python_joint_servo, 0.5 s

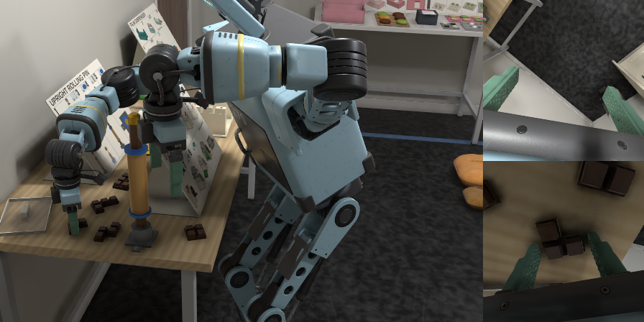R joints 104 9 -98 60 -94 76 -123, 588 -54 18, -1 0 -100, 7 100 0, 62. L joints 1 129 32 97 125 -87 26, 462 388 363, 0 0 -100, 0 100 0, 110. Torso joints 421. Base. Camera 743 1317 887, -38 -81 -45, -91 41 3
right.servo_j([1.811, 0.150, -1.715, 1.044, -1.647, 1.330, -2.151])
right.gripper.move(0.062)
left.servo_j([0.020, 2.259, 0.556, 1.698, 2.190, -1.524, 0.447])
left.gripper.move(0.110)
torso.move(0.421)
base.move(0.000, 0.000, 0.000)

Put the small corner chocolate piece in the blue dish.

right.servo_j([1.820, 0.156, -1.712, 1.057, -1.644, 1.338, -2.145])
right.gripper.move(0.043)
